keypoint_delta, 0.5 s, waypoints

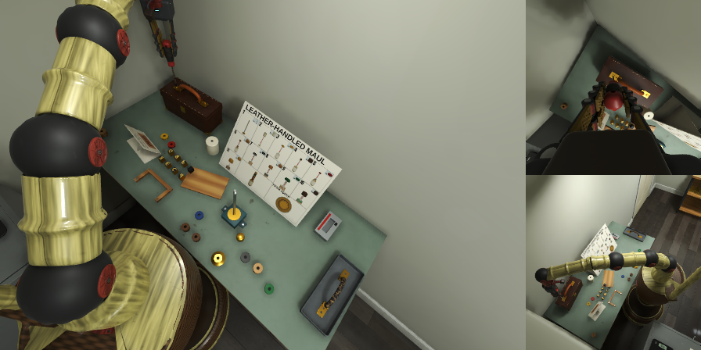R -292 587 854, -1 100 0, 100 1 -1, 31. Base. Camera 886, 10 87 49, 99 -12 0

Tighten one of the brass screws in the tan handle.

R502503497535501537467500462
